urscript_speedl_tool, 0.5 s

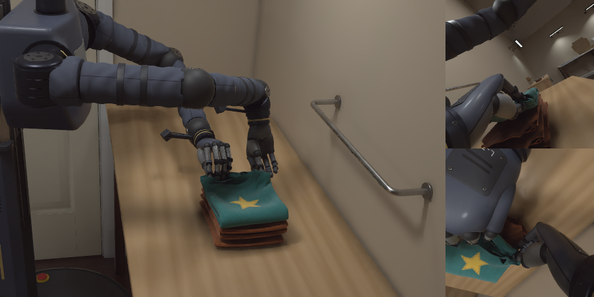R 155 767 1348, 20 47 -86, 0 88 48, 1, tips 15 34 125, 21 50 125, 2 50 126, -12 47 122, -28 49 109. L 28 764 1317, 18 58 -79, -22 81 55, 1, tips 14 -37 124, 22 -52 126, 5 -53 127, -13 -47 122, -28 -49 109. Camera 864, 3 46 89, 100 -7 0

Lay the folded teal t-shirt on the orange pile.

speedl(in_tool([0.000, 0.000, 0.000, 0.00, 0.00, 0.00]), a=5) # right
rq_move(255) # right
set_thumb([0.000, 0.000, 0.000]) # right
set_index([0.000, 0.000, 0.000]) # right
set_middle([0.000, 0.000, 0.000]) # right
set_ring([0.000, 0.000, 0.000]) # right
set_little([0.000, 0.000, 0.000]) # right
speedl(in_tool([0.000, 0.006, -0.007, 0.00, 0.00, 0.00]), a=5) # left
rq_move(255) # left
set_thumb([0.000, 0.000, 0.000]) # left
set_index([0.000, 0.000, 0.000]) # left
set_middle([0.000, 0.000, 0.000]) # left
set_ring([0.000, 0.000, 0.000]) # left
set_little([0.000, 0.000, 0.000]) # left
